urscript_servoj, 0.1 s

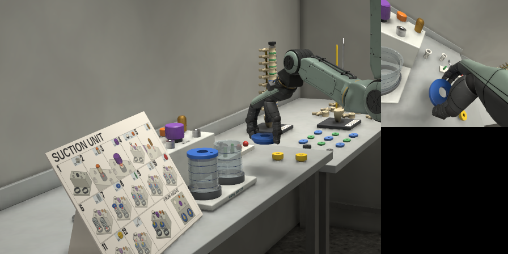R joints 39 -8 115 4 -69 -6, 439 -254 120, 1 -1 -100, 83 -56 1, 76, tips 20 7 149, 31 102 150, 8 102 150, -13 50 71. Torso joints 779. Base. Camera -27 1564 568, 35 -91 -22, -93 -35 -4
servoj([0.6873, -0.1459, 2.0111, 0.0616, -1.2101, -0.0974])
rq_move(86)
set_thumb([0.020, 0.007, 0.149])
set_index([0.031, 0.102, 0.150])
set_middle([0.008, 0.102, 0.150])
set_ring([-0.013, 0.050, 0.071])
set_torso([0.779])
set_base([0.000, 0.000, 0.0000])

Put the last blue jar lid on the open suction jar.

servoj([0.5459, -0.1393, 2.1167, -0.0733, -1.3286, 0.1083])
rq_move(118)
set_thumb([0.021, 0.039, 0.146])
set_index([0.030, 0.086, 0.149])
set_middle([0.007, 0.084, 0.147])
set_ring([-0.013, 0.051, 0.068])
set_base([0.000, 0.000, -0.0005])
